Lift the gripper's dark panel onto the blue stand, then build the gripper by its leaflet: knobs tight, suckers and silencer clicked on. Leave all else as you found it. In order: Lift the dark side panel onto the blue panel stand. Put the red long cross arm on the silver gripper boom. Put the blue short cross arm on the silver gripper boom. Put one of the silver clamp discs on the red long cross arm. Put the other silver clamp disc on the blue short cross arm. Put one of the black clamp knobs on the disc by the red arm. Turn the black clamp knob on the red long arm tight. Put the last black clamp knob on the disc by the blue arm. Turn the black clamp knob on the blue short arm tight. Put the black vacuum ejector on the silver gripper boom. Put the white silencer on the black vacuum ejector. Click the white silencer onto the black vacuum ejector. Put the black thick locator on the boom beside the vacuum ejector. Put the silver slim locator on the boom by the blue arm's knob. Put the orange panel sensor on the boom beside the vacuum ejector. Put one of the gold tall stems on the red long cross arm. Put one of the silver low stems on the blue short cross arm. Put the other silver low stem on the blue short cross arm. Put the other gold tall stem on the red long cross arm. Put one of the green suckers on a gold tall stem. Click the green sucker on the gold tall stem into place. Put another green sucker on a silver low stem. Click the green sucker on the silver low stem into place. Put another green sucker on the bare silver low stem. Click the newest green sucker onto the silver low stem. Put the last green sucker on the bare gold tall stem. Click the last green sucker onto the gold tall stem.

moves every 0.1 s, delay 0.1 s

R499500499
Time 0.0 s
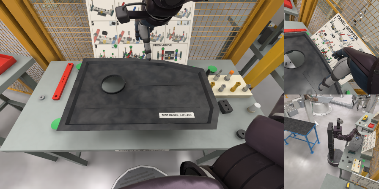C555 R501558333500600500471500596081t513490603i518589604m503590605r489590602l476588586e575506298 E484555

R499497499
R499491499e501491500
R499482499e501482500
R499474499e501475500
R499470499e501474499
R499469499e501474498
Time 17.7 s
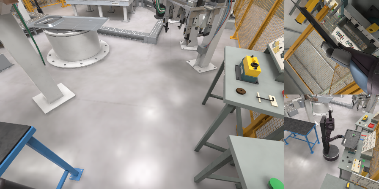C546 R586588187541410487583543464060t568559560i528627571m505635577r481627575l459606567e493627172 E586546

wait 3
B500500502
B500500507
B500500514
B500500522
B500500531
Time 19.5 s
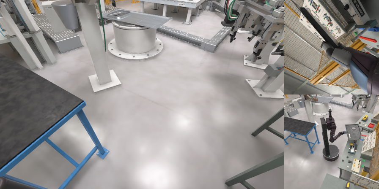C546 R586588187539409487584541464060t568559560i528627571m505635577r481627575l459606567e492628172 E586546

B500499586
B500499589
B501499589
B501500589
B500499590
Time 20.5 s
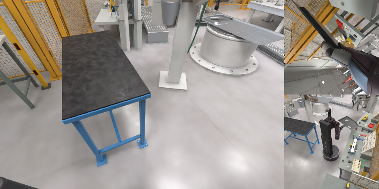C546 R586588187539409487584541464060t568559560i528627571m505635577r481627575l459605567e492628172 E586546

B500499575
B500500570
B500499564
B500500559
B500499553
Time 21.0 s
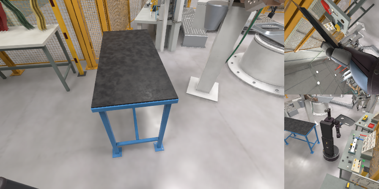C546 R586588187539409487584541464060t568559560i528627571m505635577r481627575l459605567e492628172 E586546

B500500547
B500500539
B500500532
B500500525
B500500517
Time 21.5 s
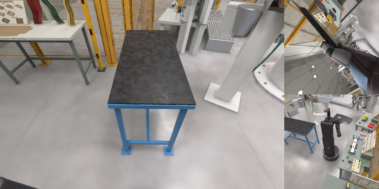C546 R586588187539409488584541464060t568559560i528627571m505635577r481627575l459605567e493627171 E586546

B500500509
hold
hold
hold
R500496501 B500501502
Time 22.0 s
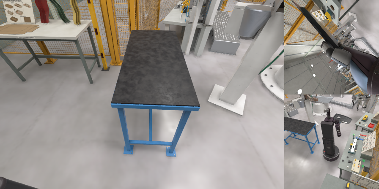C546 R586588187539409488584541463060t568559560i528627571m505635577r481627575l459605567e493627171 E586546

B499503510
B497505520
B494508531
B492511541
R498495502 B491514551
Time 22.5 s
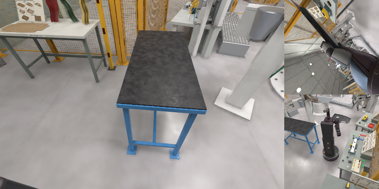C546 R586588187539409488584541463060t568559560i528627571m505635577r481627575l459605567e493628171 E586546

B490517560
B489519567
B487520573
B486521578
B485522582
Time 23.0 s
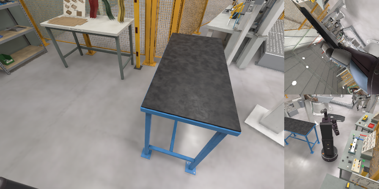C546 R586588187539409487584541463060t568559560i528627571m505635577r481627575l459605567e493628172 E586546

B484523586
R499496502499499495500 B484523585
B485523586
R499496501499500496500 B485522583
B486521580
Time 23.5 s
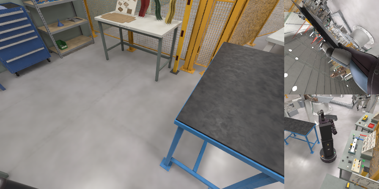C546 R586588187539409488584540464060t568559560i528627571m505635577r481627575l459605567e492627170 E586546

R499495500 B486520575
B488519569
B489517561
B491514553
B492512544
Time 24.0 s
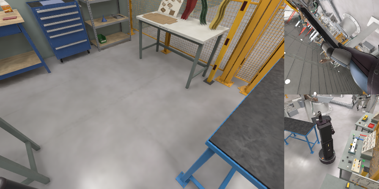C546 R586588187539409488584541463060t568559560i528627571m505635577r481627575l459605567e493627170 E586546

B494509534
B496507523
B498503512
hold
hold
